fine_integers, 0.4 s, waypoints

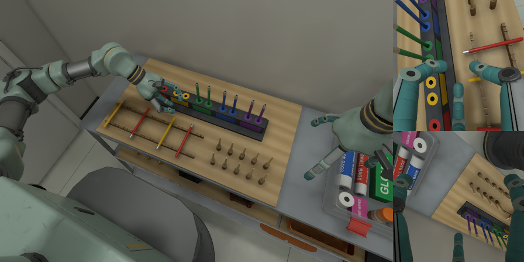R 460 -348 1092, 0 0 -100, -13 99 0, 142, tips 0 -82 147, 71 41 147, -71 41 147. L 508 126 932, 14 -64 -76, -95 -29 7, 40, tips 0 28 147, 24 -14 147, -24 -14 147. Base. Camera 161 -168 1565, 40 24 -89, 45 -89 -4
46015,-34803,109201,2007,-31350,-15,14210,0,-8184,14667,7070,4081,14674,-7070,4080,14674,50752,12641,93234,20938,-14998,7064,3959,0,2766,14660,2406,-1389,14662,-2422,-1396,14672,0,0,0

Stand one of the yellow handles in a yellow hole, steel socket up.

46026,-34817,109204,2008,-31354,-29,14210,0,-8180,14669,7067,4079,14675,-7068,4079,14675,44041,13509,89882,18128,-25227,1648,4014,0,2830,14631,2429,-1404,14720,-2402,-1397,14695,10,-5,-1
